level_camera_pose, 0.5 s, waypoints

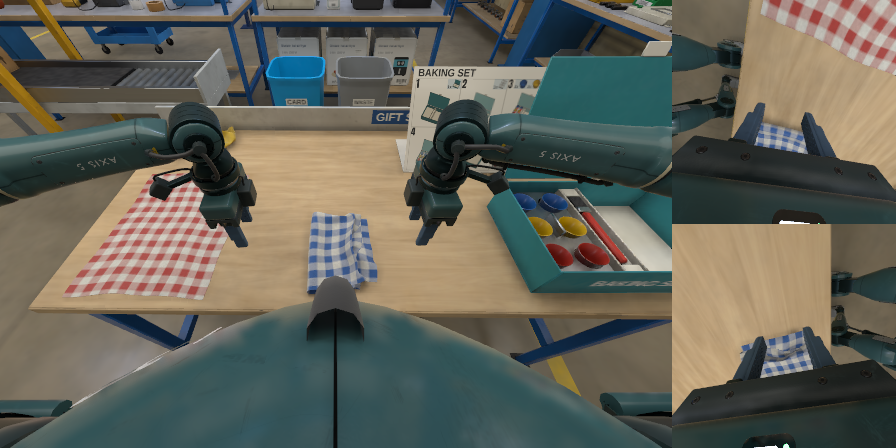R 163 390 303, 0 100 1, 2 1 -100, 52. L -183 393 300, 1 100 0, -8 0 100, 52. Base. Head 0 52. Camera 545, 0 78 62, 100 0 0
R541598326500600501502501400052 L454598325501600500492500600052 B500500500 E500500

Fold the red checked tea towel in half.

R541597326 B499540500 E499500
